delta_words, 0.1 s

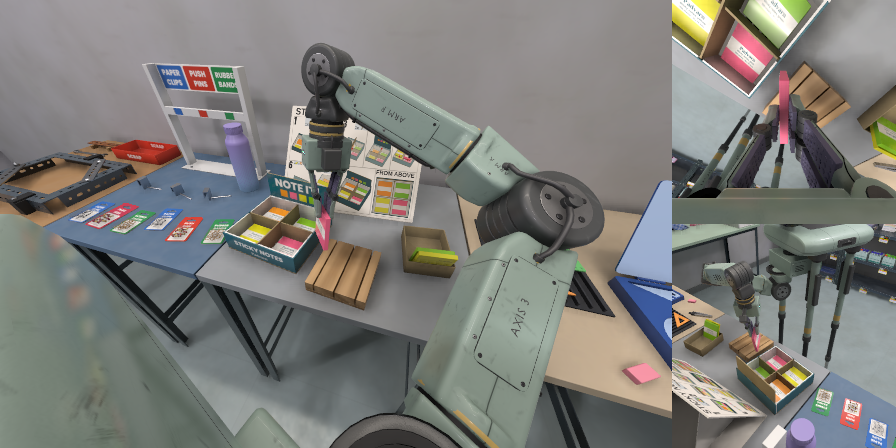R -28 287 394, -7 98 -16, 95 11 29, 10. Base. Camera 443, 0 64 77, 100 0 0

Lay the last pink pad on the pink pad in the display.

R left 51 down 2 away 2 tipaway 1 ccw 24 tipleft 5 close 3 B500500500
